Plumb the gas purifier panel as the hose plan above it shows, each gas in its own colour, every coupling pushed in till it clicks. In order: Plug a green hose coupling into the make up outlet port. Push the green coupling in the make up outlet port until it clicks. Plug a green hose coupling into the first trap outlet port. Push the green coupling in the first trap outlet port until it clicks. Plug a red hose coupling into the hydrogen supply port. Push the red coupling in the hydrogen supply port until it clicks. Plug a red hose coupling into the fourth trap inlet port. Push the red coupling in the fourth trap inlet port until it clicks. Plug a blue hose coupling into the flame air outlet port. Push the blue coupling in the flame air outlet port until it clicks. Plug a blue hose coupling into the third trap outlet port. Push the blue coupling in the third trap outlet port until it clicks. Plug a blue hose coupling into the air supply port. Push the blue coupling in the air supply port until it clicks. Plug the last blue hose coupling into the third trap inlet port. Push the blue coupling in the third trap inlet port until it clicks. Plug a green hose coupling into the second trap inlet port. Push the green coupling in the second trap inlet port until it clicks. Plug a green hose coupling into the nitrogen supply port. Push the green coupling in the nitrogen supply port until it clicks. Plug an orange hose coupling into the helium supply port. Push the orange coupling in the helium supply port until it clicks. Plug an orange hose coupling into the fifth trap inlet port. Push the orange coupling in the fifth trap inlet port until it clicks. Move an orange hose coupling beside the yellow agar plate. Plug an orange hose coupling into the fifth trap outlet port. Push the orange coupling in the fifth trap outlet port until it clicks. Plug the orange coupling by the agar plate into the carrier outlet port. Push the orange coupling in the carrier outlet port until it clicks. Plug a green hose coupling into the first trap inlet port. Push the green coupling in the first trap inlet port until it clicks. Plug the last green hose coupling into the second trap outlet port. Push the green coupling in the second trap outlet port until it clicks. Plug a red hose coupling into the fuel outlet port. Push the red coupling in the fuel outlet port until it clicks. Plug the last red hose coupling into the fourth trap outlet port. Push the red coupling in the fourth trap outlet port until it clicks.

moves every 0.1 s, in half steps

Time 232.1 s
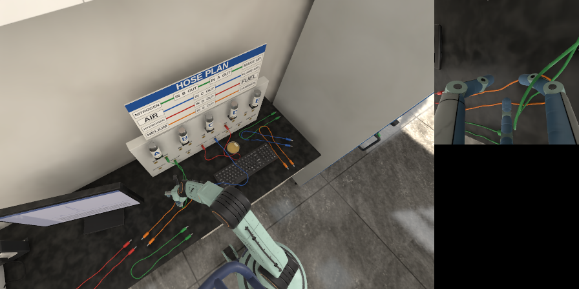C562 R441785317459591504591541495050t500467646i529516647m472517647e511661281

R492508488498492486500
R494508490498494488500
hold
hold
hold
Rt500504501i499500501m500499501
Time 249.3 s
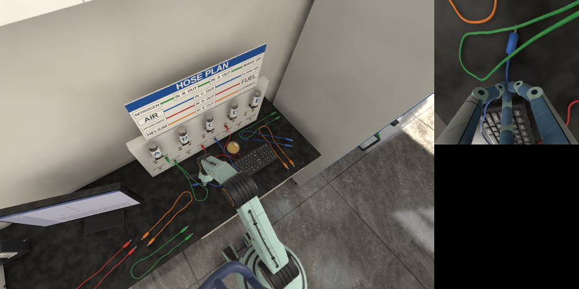C562 R485792343498600492524508597000t500496647i505505647m492506647e520669297

R500476500
R500488500
hold
hold
hold
R502500502500508500500
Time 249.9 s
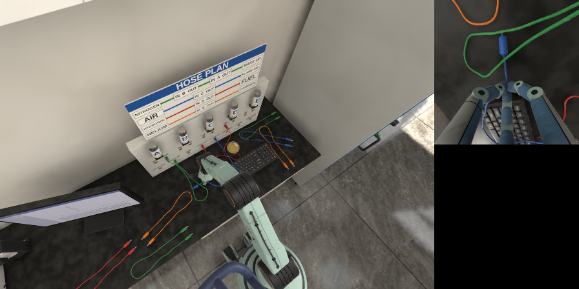C562 R485789343498600492524509597000t500496647i505505647m492506647e521667295

R504500504500516500500
R506502504500524500500
R506502504500530500500
R504504504500532500500
R502506504500530500500
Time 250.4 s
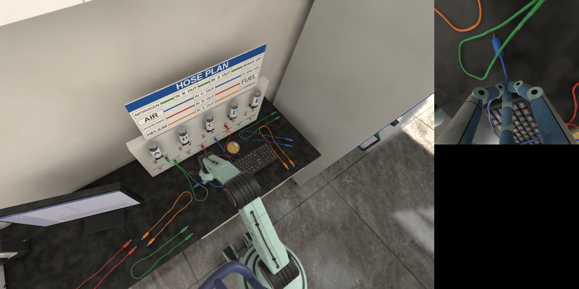C562 R487790344496600492546509588000t500496647i505505647m492506647e522667296

R502508506500530500500
R502510506500532500500
R500514506500532500500
R498518508500530500500
R498518508502524500500
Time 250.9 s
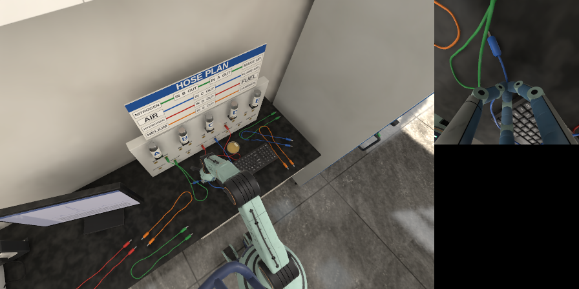C562 R487793346494600493570509571000t500496647i505505646m492506647e522669298

R498516506502518500500
R500516502i485489489
R500518500500502500500
R500516500
R500512500t500515491m516489489
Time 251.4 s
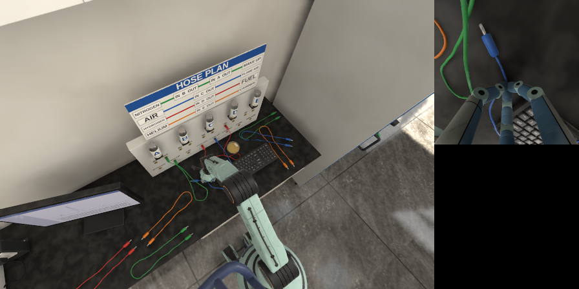C562 R486798346493600495575509565000t500496647i505505646m494505647e521672300

R500506500t500507494i492493493m509493492
R500502500t500492498i506501498m496501498
Rt500481499i515507500m486507500
Rt500481500i517509502m485509501
Rt500485500m487507501
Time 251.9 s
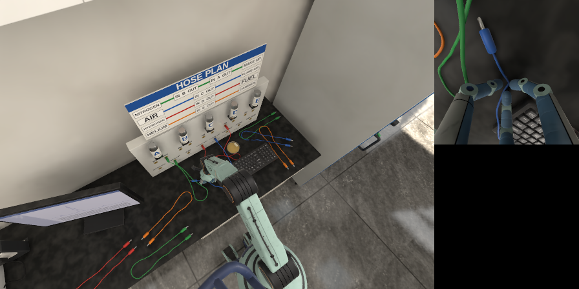C562 R486799346493600495575509566022t500480646i516509646m484509646e521672300

Rt500495501i506503501m494503501
Rm499501500
Rt500501500
R500498500
R500492500
R500480500
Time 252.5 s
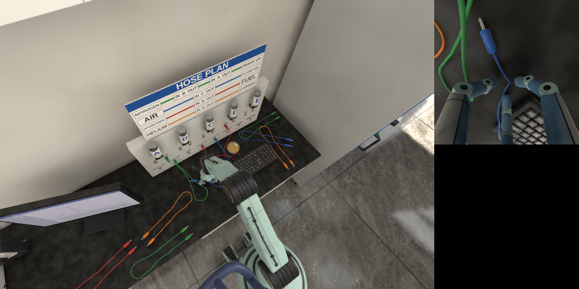C562 R486798346493600495575509566034t500475646i522512647m479513646e521672300

R500464498
R504442494500496500500
R506428492500492500500
R504448494498498500500
R502480500498506500500
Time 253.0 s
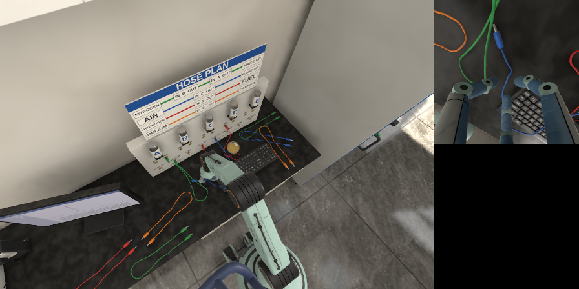C562 R487784345493600494573509567034t500475646i522512647m479513646e524663294

hold
R500500500500502500500
hold
hold
hold
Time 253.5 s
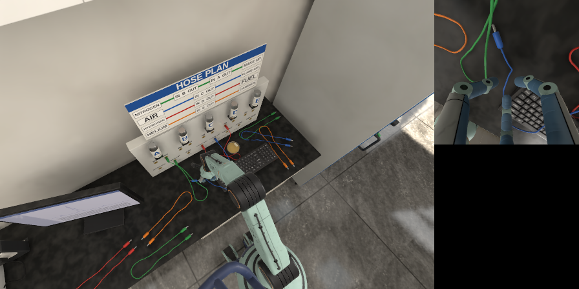C562 R487784345493600494575509566034t500475646i522512647m479513646e525663294

R498492502500492500500
R498484502500484498500
R496482502502474498500
R494484504502468500500
R494486506500466498500
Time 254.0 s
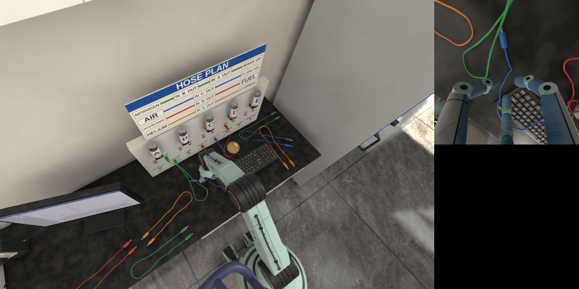C562 R487780346495600495564508576034t500475646i522512647m479513646e525662293

R492490508500464498500
R490492508502464500500
R490492508502466500500
R490494508502464500500
R490498506502464500500
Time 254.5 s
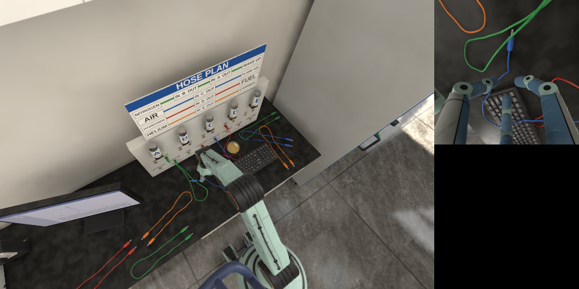C562 R484778348498600494536506593034t500475646i522512647m479513646e523663293

R490502506502466500500
R492504506502466498500
R494508504502464498500
R494512502502466500500
R494516500500470500500
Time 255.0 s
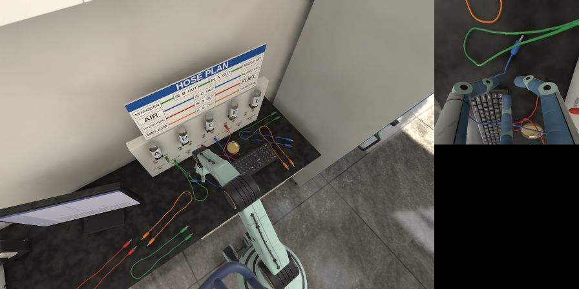C562 R482779349500600496499504600034t500475646i522512647m479513646e521665294

R496516500500474500500
R498518498502482500500
R500518496502490500500
R500512496500494500500
R500506498
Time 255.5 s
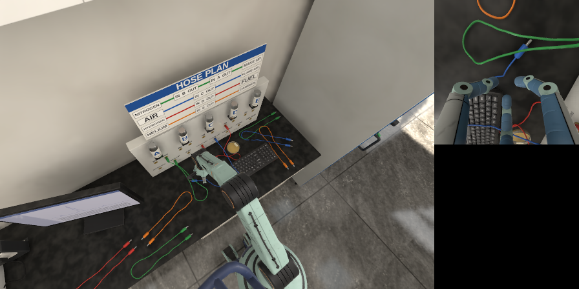C562 R482784349501600497484503599034t500475646i522512647m479513646e520667295

hold
R500502500
hold
hold
hold
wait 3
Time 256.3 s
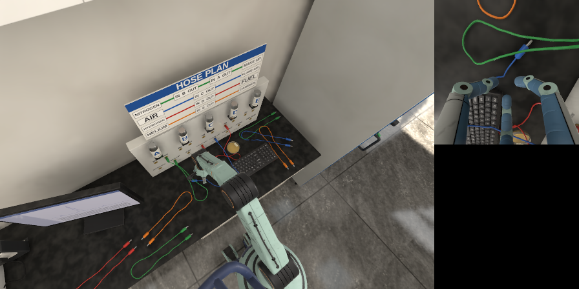C562 R482784348501600497484503599034t500475646i522512647m479513646e520667295

R500516500
R500530500
R500536500
R500536498
R500536498
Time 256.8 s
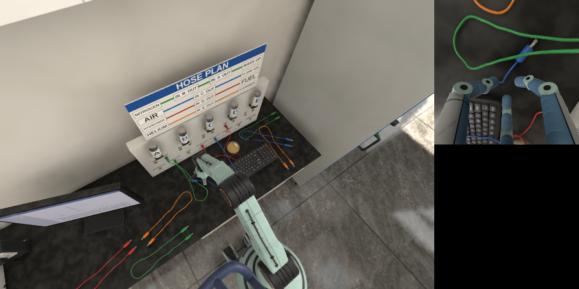C562 R482792348501600496484504599034t500475646i522512647m479513646e518671297

R500534500
R500522500
hold
hold
hold
R500502500
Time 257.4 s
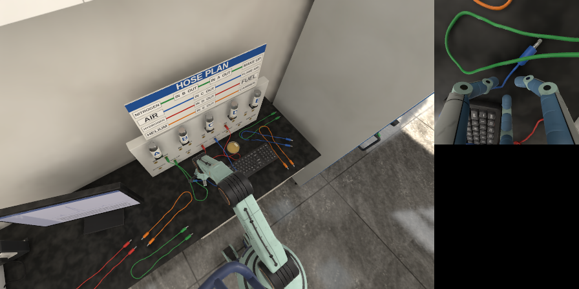C562 R482796348501600497484503599034t500475646i522512647m479513646e517674299

R500506500
R500508500
R500508500
R500508500
R500508500
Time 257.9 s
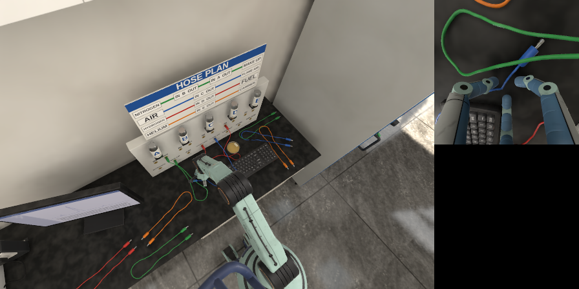C562 R482798348501600497484503599034t500475646i522512647m479513646e516675299

R500506500
R500506500
R500506500
R500508500
R500508500
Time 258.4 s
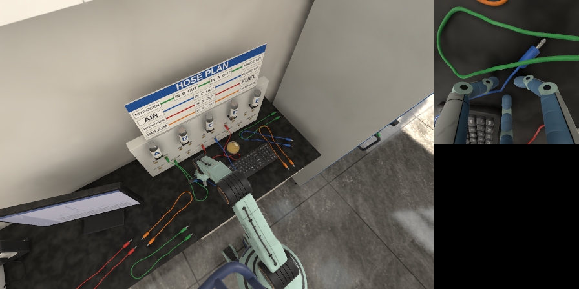C562 R481800348501600497484503599033t500475646i521512646m479513646e516676300

R500500500
hold
R500500500
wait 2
Ri499500500
Rt500504500i496498500m503498500
R500500500500500502500
R500498500t500504500i496498500m504498500
Rt500504500i496498500m504498500
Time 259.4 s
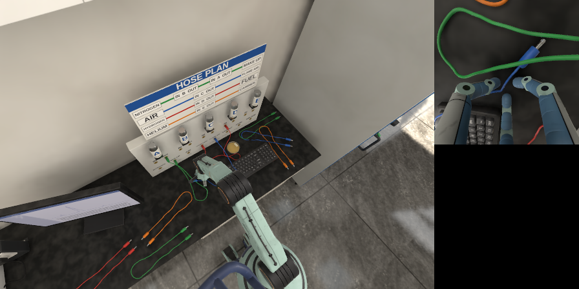C562 R481799348500600497484503599027t500479646i519511647m481511646e516675300

Rt500504500i496498500m504498500
Rt500504500i496498500m504497500
Rt500504500i496497500m504497500
Rt500504500i496497500m504497500
Rt500504500i496497500m504498500
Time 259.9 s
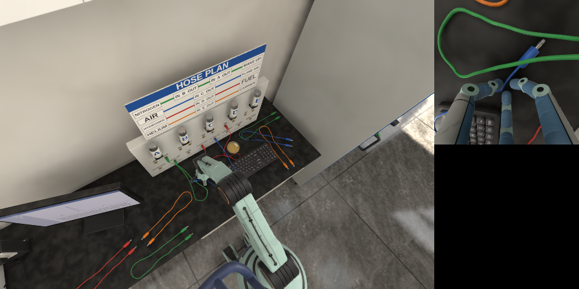C562 R481799348500600497484503599014t500485646i513507647m487507646e516675300

Rt500504500i495498500m504498500
Rt500504500i495498500m504498500
Rt500504500i495498500m504497500
Rt500504500i495497500m504497500
Rt500504500i495497500m504497500
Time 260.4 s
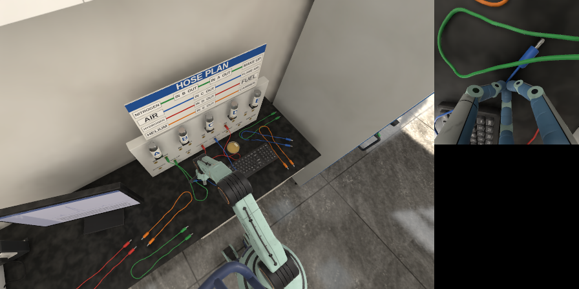C562 R481799348500600497484503599001t500491646i507504647m492504647e516675300

Rt500505500i495497499m505497499
Rt500505500i494496499m506497499
Rt500506500m506497499
Rt500507499m507497499
Rt500507496i492495495m508496495
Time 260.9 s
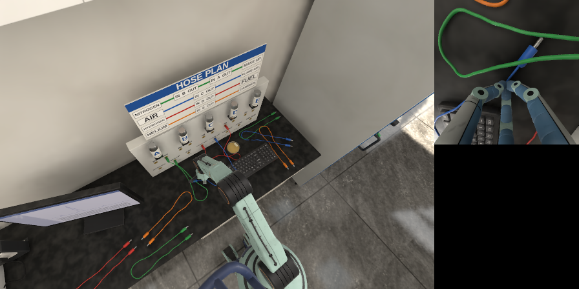C562 R481799348500600497484503599000t500493649i506504649m493503649e516675300

Rt500512494i486491492m514493492
Rt500514492i482489489m517490489
hold
hold
R500502500
R500496500
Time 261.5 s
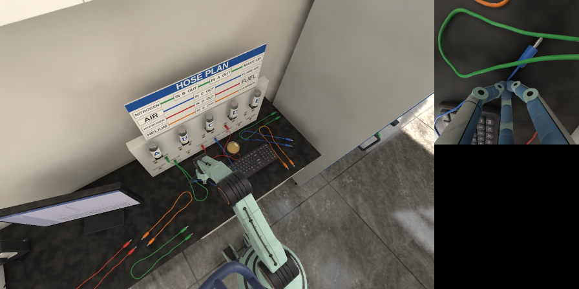C562 R481799348500600497484503599000t500494648i505503649m494503649e516675300

R500492500
R500490500
hold
hold
hold
Rt500502499i498498497m503499498
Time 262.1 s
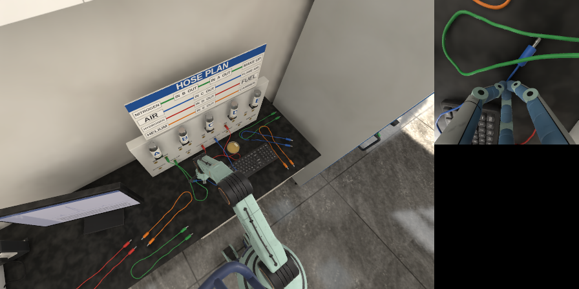C562 R481797348500600497484503599000t500494648i505504650m494503649e517674299

hold
Ri498498497
R502500504t500503498
R502500508
R504500510
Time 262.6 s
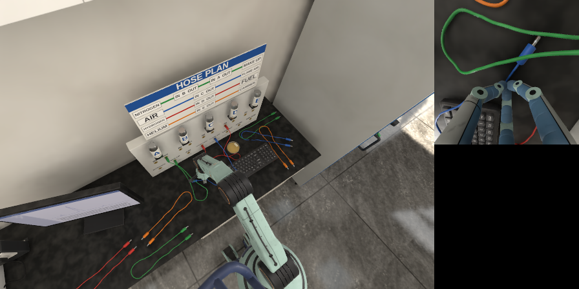C562 R482797349500600497484503599000t500493648i507505649m493504649e517675300

R504500512t500504498i495497497m505497497
R504500512i495496497
R504500510
R504500510
R504500510i495496497
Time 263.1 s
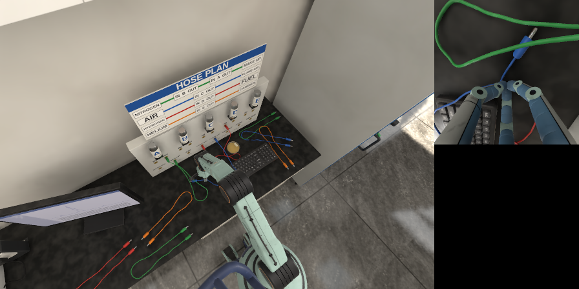C562 R483797352500600497484503599000t500493648i507505649m493504649e518676301

R504500512
R504500510
R504500510
R504500510
R504500510
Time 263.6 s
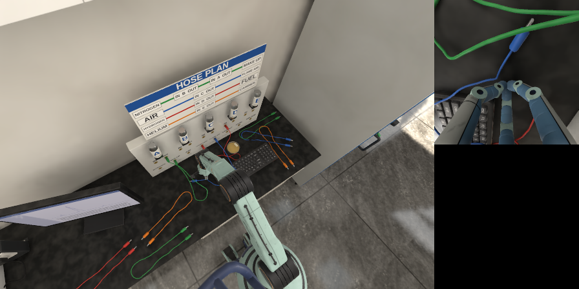C562 R484797355500600497484503599000t500493648i507505649m493504649e518677302

R504500512
R504500512
R504500510m505497497
R504500510
R504500510
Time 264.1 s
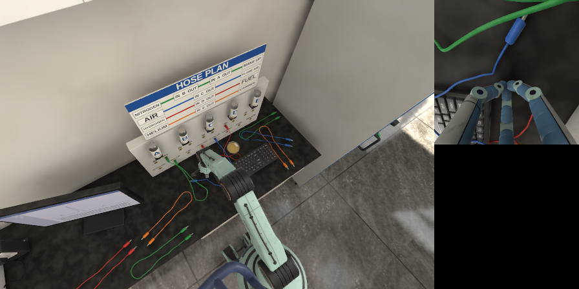C562 R485797358500600497484503599000t500493648i507505649m493504648e519678303

R504502510
R504502510
R504500510
R504500512
R504500512
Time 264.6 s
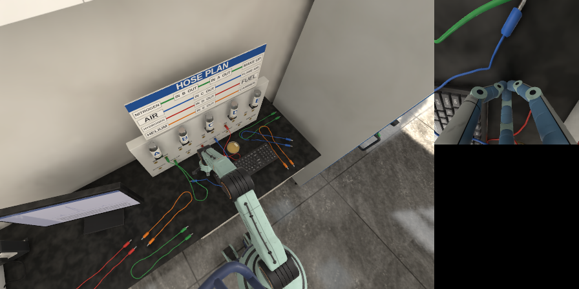C562 R486797361500600497484503599000t500493648i507505649m493504648e520680305

R504500510
R504500510
R504500510
R504500510
R504500510
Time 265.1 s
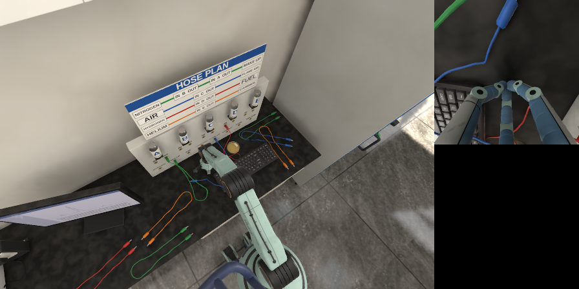C562 R487797364500600497484503599000t500493648i507505649m493504648e520681306

R504500512
R502500512t500503498
R502500510
R504500510
R504500510t500504497i494496496m506497496
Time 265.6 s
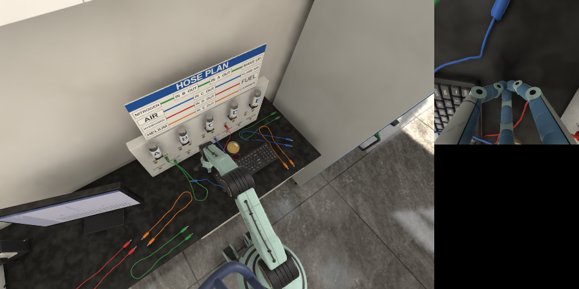C562 R488797367500600497484503599000t500493648i507504648m493504648e521683307

R504500510
R504500512t500505497i493495496m507497496
R504500512
R504500510t500505498
R504500510i493496496
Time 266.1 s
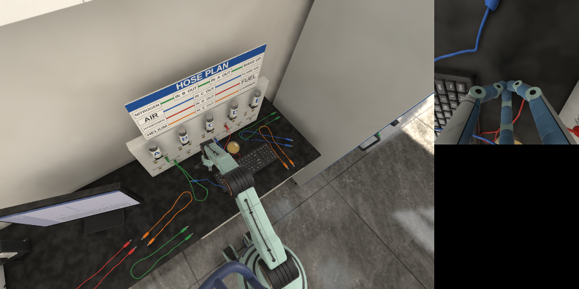C562 R489797370500600497484503599000t500493647i506504648m493504648e522684309

R504500510
R504500508
hold
hold
hold
R500502502
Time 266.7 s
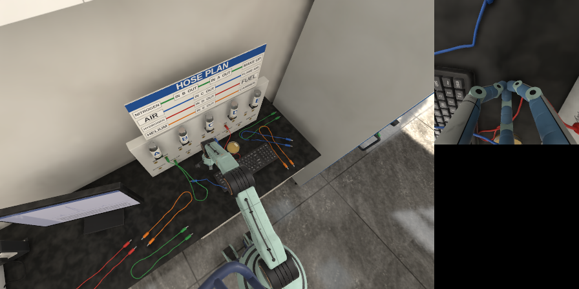C562 R490797371500600497484503599000t500493647i506504648m493504648e522685309

R502506506
R502506508m506497497
R502504506
Ri494496496
Rt500504497
hold
Rt500504498
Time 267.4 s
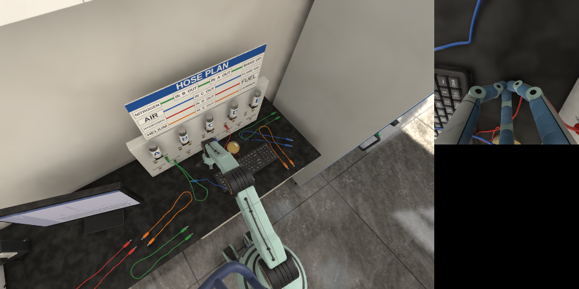C562 R491798373500600497484503599000t500493646i506504648m493504648e522687310

Rt500498499i499500498m501500498
Rt500488500i509505499m491505499
Rt500481500i515509499m485509499
Ri515508500m485509500
Rt500491500i510506500m490506500
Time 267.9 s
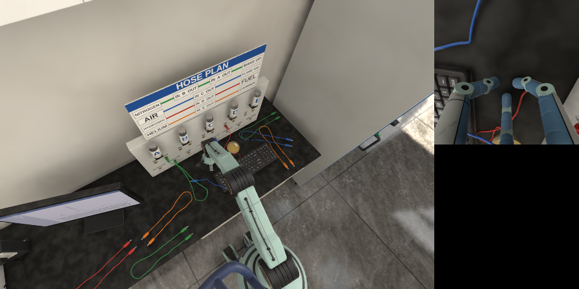C562 R491798373500600497484503599031t500475647i519512647m480512646e522687310

Ri504502500
hold
Rt500501500
Rm501499500
R500496500
R500474500
R500452500
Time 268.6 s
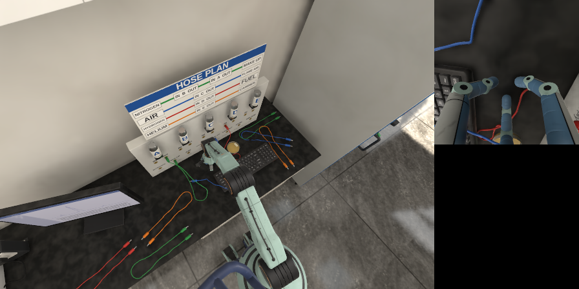C562 R491796373500600497484503599034t500475646i521513646m478512646e522685310

R500440500
R500440500
R500440500
R500448500
R500468500
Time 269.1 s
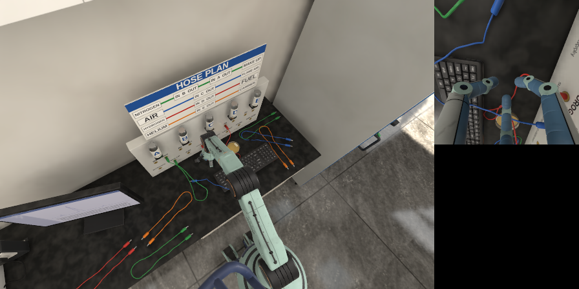C562 R491780372500600497484503599034t500475646i521513646m479512646e524677306

R500486500
R500496500
hold
hold
R482508470498502500500
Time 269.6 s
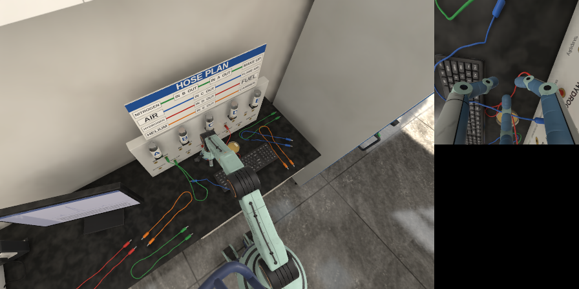C562 R491778372500600497484503599034t500475646i521513646m479512646e525676305

R464516440496504500500
R458516426494506498500
R458516426
R460516430496504500500
R464514438494504500500
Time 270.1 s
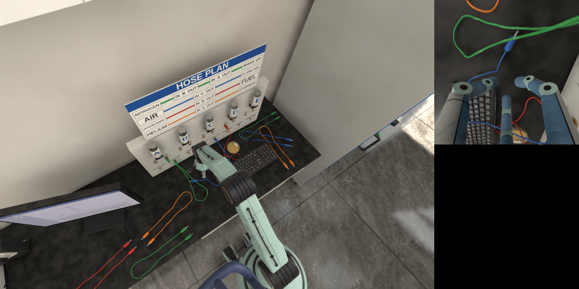C562 R481782356501600494487506599034t500475646i521513646m479512646e519671298

R478510460
R490504482
hold
hold
hold
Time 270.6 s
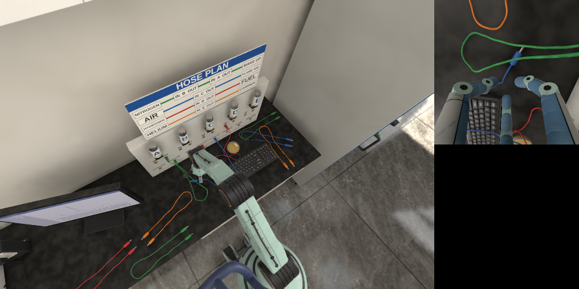C562 R477784349501600491489509599033t500475646i521513646m479512646e517671297

R500522500
R500544500
R500554502
R500550502
R500540500
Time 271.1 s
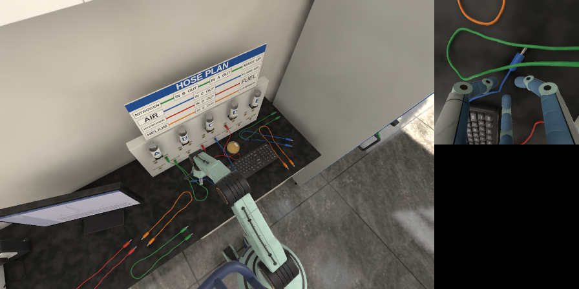C562 R477794349501600491489509599033t500475646i521513646m479512646e515677300

R500528500
R500514500
hold
R500500498500502500500
hold
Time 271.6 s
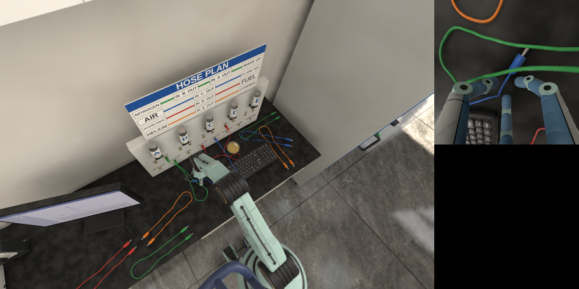C562 R477798349501600491490509599033t500475646i521513646m479512646e514679301

R500500500
hold
R500506500
R500510500
R500510500
R500506500
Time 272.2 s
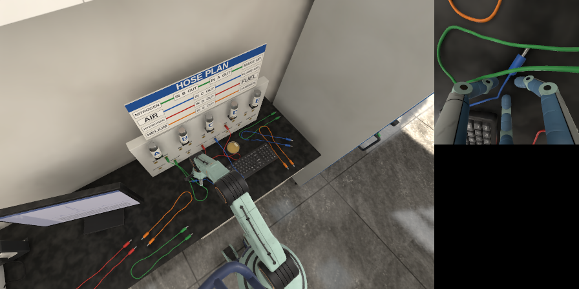C562 R477799349500600491490509599033t500475646i521512646m479512646e514680301

R500500500
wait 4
Ri500500501
Rt500504500i496498500m504498500
R502502500500498500500
Rt500504500i496497500m504498500
Rt500504500i496498500m504498500
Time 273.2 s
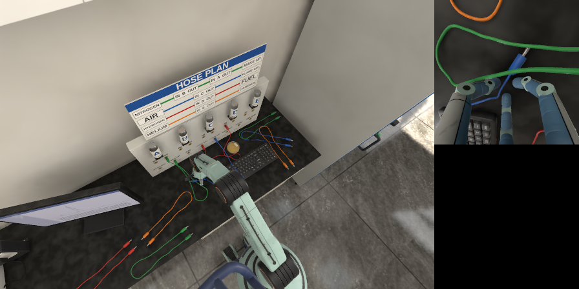C562 R477799349500600491489509599025t500479646i518510646m482510646e514680301

R500502498t500504500i496498500m504498500
Rt500504500i496498500m504498500
Rt500504500i496498500m504498500
Rt500504500i496498500m504498500
Rt500504500i496498500m504498500
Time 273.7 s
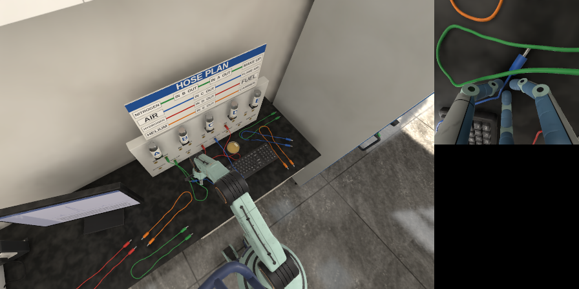C562 R477799349501600491489509599012t500486646i512507646m488507646e514680301

Rt500504500i496498500m504498500
Rt500504500i496498500m504498500
R500502500t500504500i496497500m504498500
Rt500505500i496497500m504498500
Rt500505500i496497500m504497500
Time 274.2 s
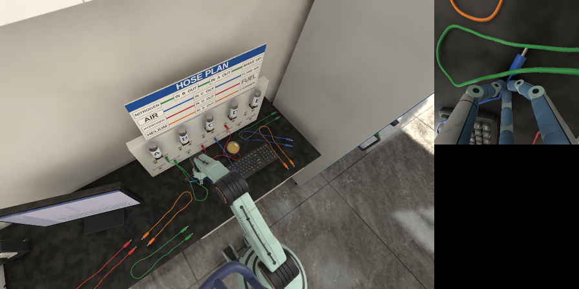C562 R477799349501600491489509599003t500490647i508505647m492505647e514680301

Rt500506500i495497500m505497500
R500504500t500507499i495497499m505497499
R500502500t500503499i494496499m506496499
R500498500t500504498i497498498
R500490500t500510495i490494494m510494494
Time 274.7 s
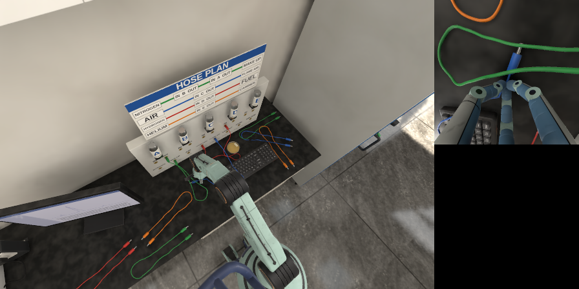C562 R477799349501600491489509599000t500491649i507504649m494504649e514679301

R500476500t500515492i484491489m515491489
R500464500t500519490i480488486m520488485
R500460500t500517491m519488486
R500466500
R500482500
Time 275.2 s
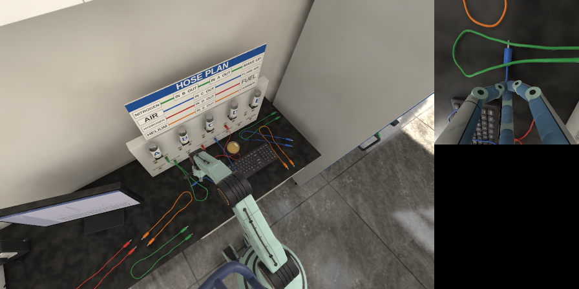C562 R477790349500600491489509599000t500495647i506503648m495504647e516674299

R500492500
Rm518488487
hold
Rt500507496i490494494m508494494
hold
Rm509493494
Rt500509495i488493493m511492493
Rt500505498i493496497m506495497
Rt500504498i494497497m505496497
Rt500503498i494497497
Ri495498497m504497497
Rm505497497
R502502504t500505497i494497496m506496496
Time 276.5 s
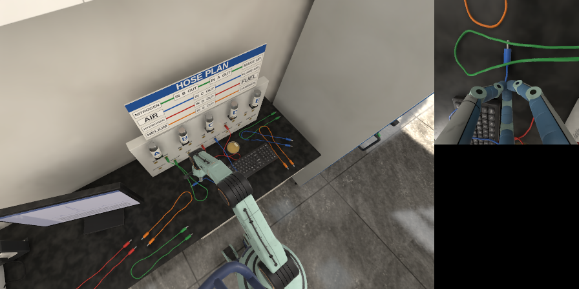C562 R477789349501600491489509599000t500493647i507504648m494505648e516674298

R510506512i493497496
R520512522
R528516532
R532518540
R534518542
